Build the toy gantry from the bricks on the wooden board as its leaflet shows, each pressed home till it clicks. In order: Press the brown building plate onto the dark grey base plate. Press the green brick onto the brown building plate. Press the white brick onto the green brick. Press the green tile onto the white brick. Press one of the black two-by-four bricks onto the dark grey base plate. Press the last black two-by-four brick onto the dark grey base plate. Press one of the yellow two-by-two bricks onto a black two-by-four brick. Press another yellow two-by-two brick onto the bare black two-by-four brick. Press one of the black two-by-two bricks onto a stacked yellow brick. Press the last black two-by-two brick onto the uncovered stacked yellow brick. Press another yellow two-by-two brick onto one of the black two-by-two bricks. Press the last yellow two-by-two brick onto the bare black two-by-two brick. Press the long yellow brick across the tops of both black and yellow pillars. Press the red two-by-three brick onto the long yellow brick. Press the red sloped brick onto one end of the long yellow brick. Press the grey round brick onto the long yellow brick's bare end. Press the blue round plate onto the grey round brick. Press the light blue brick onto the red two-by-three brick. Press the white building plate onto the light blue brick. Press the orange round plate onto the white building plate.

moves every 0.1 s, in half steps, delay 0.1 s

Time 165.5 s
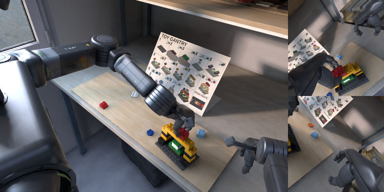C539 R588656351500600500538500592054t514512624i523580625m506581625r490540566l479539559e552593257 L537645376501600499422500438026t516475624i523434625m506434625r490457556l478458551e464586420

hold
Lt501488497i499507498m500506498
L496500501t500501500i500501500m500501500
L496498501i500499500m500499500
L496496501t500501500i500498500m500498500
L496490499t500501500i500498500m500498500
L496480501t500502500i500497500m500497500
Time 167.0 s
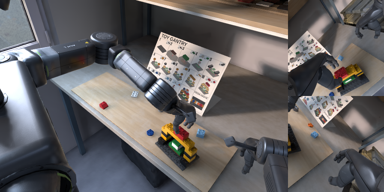C539 R588656351500600500538500592054t514512624i523580625m506581625r490540566l479539559e552593257 L536640376501600499422500438036t515479624i523428625m506428625r490459563l478460556e464584421

L496498499r500500502
Li500505500m500505500
L493498498t499496500i500505500m500505500
Li500505500m500505500
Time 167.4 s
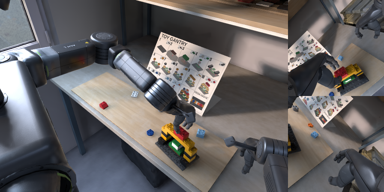C539 R588656351500600500538500592054t514512624i523580625m506581625r490540566l479539559e552593257 L536640376501600499422500438026t516474624i523434625m506433625r490460566l479461560e464584421

L493498498503500501500t500496500i500505500m500505500
Lt500496500i500505500m500505500
L495498497t500496500i500505500m500505500
L496500499t500496500i500505500m500505500
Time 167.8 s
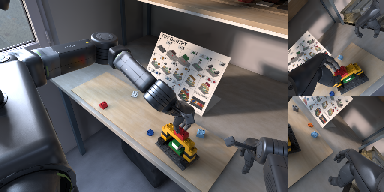C539 R588656351500600500538500592054t514512624i523580625m506581625r490540566l479539559e552593257 L535640375500600500422501438013t515469624i523441626m506440626r490460566l479461560e465584421

L496504499t500496500i500506500m500505500e499496503
L496508499t500496500i500506500m500505500
L496510499t500496500i500506500m500506500
L496512499t500496500
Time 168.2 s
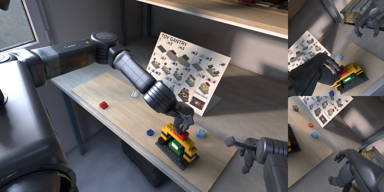C539 R588656351500600500538500592054t514512624i523580625m506581625r490540566l479539559e552593257 L535641375500600500422501438003t515465624i524447626m506446625r490460566l479461560e465583421

L496512501
L494516502t500493498i499504498m500502498r500500499l500499499
L494518502r500500498l500499498
L494520502t501491497i499505498m500503498r500500497
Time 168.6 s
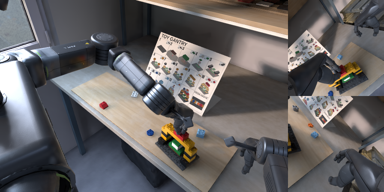C539 R588656351500600500538500592054t514512624i523580625m506581625r490540566l479539559e552593257 L535642375501600501422501438000t515463624i523450625m506449625r490460566l479461559e465585420

L494522502t501492498l500500498
L492526503
L492532503
L492536503
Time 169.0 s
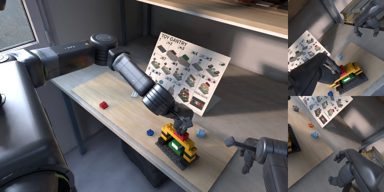C539 R588656351500600500538500592054t514512624i523580625m506581625r490540566l479539559e552593257 L535642375502600501422502438000t515464625i523452625m506450624r490460563l478461557e465585420

L492540501
L501500502500500500500
hold
hold
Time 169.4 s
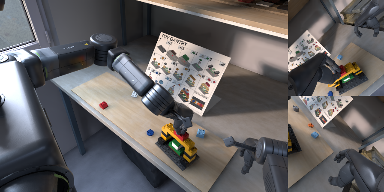C539 R588656351500600500538500592054t514512624i523580625m506581625r490540566l478539559e552593257 L535642375503600501422502438000t515462624i523452625m506450624r490460563l478461557e465585420

Lt501493497i499501499r500499499l501500499
Lt502492497i499503499m500503499r500499498
Lt502491497i499504499l500499498
Li499505498r500500498
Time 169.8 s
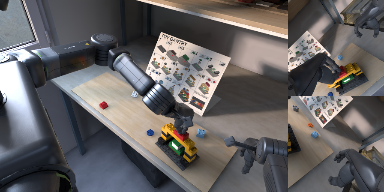C539 R588656351500600500538500592054t514512624i523580625m506581625r490540566l479539559e552593257 L536642375503600501422502438000t515460623i523451625m506451624r490459562l479461556e465585420

L497494503t501496499i500499500m500499500r499500500
L495482504t500511501i503483503m501484502r500500502l500500502
L477480518t500524501i502474502m501475502r500501505l500500503
L449488536500498500500t500527501i502472500m500474501r500501505l500500502e459488535
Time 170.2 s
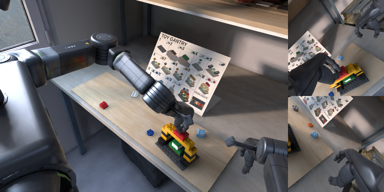C539 R588656351499600500538500592054t514512624i523580625m506581625r490540566l479539559e552593257 L535640375502600501422502438006t515464624i525443627m507442625r490459562l478460556e464585421

L428502556500496500500i499481498m499482499r500501503l500500502e433496552
L417512566500496500500i498490499r500500501e419502554
L413520569500496500500e408506554
L412522572500494500500i499499500l501501501e401504550
